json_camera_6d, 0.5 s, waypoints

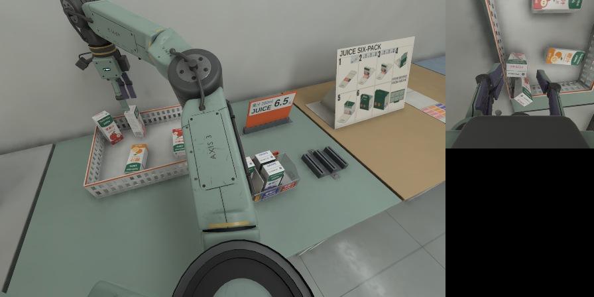R -325 -165 604, 1 68 73, 20 72 -67, 66. Base. Head 15 48. Camera 1323, 0 -67 -74
{"arm": {"position": [-0.325, -0.165, 0.604], "rotation": [0.980, -0.152, 0.131, 0.201, 0.718, -0.666], "gripper": 0.066}, "base": [0.000, 0.000, 0.000], "head": [0.260, 0.836]}

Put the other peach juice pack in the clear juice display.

{"arm": {"position": [-0.330, -0.168, 0.607], "rotation": [0.983, -0.139, 0.121, 0.184, 0.726, -0.662], "gripper": 0.069}, "base": [0.000, 0.000, 0.000], "head": [0.260, 0.834]}
